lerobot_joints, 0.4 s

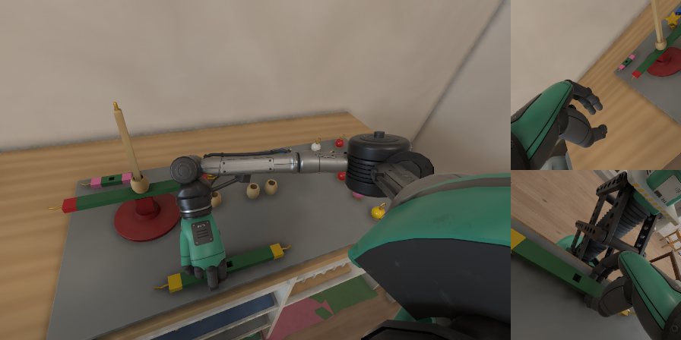R joints 68 53 -79 105 104 -95 -110, 344 -177 28, -1 0 -100, -95 32 1, 23, tips 15 27 124, 23 65 125, 6 66 125, -10 40 59, -21 40 54. L joints 93 62 -62 109 86 -76 14, 524 200 308, 1 -1 -100, -85 52 -1, 26, tips 15 -27 124, 24 -67 125, 6 -68 125, -10 -40 66, -22 -39 60. Torso joints 221. Base. Head -40 34. Camera 134 -57 519, 54 -53 -65, -64 -77 10
{"right_j1.pos": 68.3, "right_j2.pos": 52.7, "right_j3.pos": -79.0, "right_j4.pos": 105.2, "right_j5.pos": 104.0, "right_j6.pos": -94.7, "right_j7.pos": -109.9, "right_grip.pos": 24, "right_thumb_x.pos": 15.1, "right_thumb_y.pos": 27.3, "right_thumb_z.pos": 124.2, "right_index_x.pos": 23.5, "right_index_y.pos": 65.4, "right_index_z.pos": 125.1, "right_middle_x.pos": 6.4, "right_middle_y.pos": 65.7, "right_middle_z.pos": 125.0, "right_ring_x.pos": -9.6, "right_ring_y.pos": 40.1, "right_ring_z.pos": 59.2, "right_little_x.pos": -21.1, "right_little_y.pos": 40.3, "right_little_z.pos": 53.7, "left_j1.pos": 92.9, "left_j2.pos": 62.3, "left_j3.pos": -61.9, "left_j4.pos": 108.6, "left_j5.pos": 85.6, "left_j6.pos": -76.2, "left_j7.pos": 14.3, "left_grip.pos": 27, "left_thumb_x.pos": 15.2, "left_thumb_y.pos": -26.8, "left_thumb_z.pos": 124.0, "left_index_x.pos": 23.7, "left_index_y.pos": -67.0, "left_index_z.pos": 125.3, "left_middle_x.pos": 6.0, "left_middle_y.pos": -67.7, "left_middle_z.pos": 125.4, "left_ring_x.pos": -9.8, "left_ring_y.pos": -40.4, "left_ring_z.pos": 65.7, "left_little_x.pos": -21.5, "left_little_y.pos": -38.6, "left_little_z.pos": 59.8, "t1.pos": 220.5, "forward.pos": 0.0, "left.pos": 0.0, "turn_left.pos": 0.0, "pan.pos": -40.0, "tilt.pos": 34.3}

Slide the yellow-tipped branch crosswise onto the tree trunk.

{"right_j1.pos": 72.1, "right_j2.pos": 55.1, "right_j3.pos": -74.1, "right_j4.pos": 107.5, "right_j5.pos": 110.0, "right_j6.pos": -98.5, "right_j7.pos": -103.7, "right_grip.pos": 9, "right_thumb_x.pos": 16.2, "right_thumb_y.pos": 41.6, "right_thumb_z.pos": 120.7, "right_index_x.pos": 22.6, "right_index_y.pos": 58.1, "right_index_z.pos": 123.0, "right_middle_x.pos": 6.1, "right_middle_y.pos": 59.0, "right_middle_z.pos": 122.8, "right_ring_x.pos": -10.0, "right_ring_y.pos": 41.5, "right_ring_z.pos": 56.4, "right_little_x.pos": -21.1, "right_little_y.pos": 41.2, "right_little_z.pos": 52.1, "left_j1.pos": 92.9, "left_j2.pos": 62.3, "left_j3.pos": -61.9, "left_j4.pos": 108.6, "left_j5.pos": 85.6, "left_j6.pos": -76.2, "left_j7.pos": 14.3, "left_grip.pos": 27, "left_thumb_x.pos": 15.6, "left_thumb_y.pos": -25.9, "left_thumb_z.pos": 124.5, "left_index_x.pos": 23.7, "left_index_y.pos": -67.3, "left_index_z.pos": 125.8, "left_middle_x.pos": 6.0, "left_middle_y.pos": -67.7, "left_middle_z.pos": 125.5, "left_ring_x.pos": -9.9, "left_ring_y.pos": -40.5, "left_ring_z.pos": 65.5, "left_little_x.pos": -21.3, "left_little_y.pos": -38.6, "left_little_z.pos": 59.9, "t1.pos": 220.6, "forward.pos": 0.1, "left.pos": -0.1, "turn_left.pos": 0.0, "pan.pos": -40.0, "tilt.pos": 34.2}
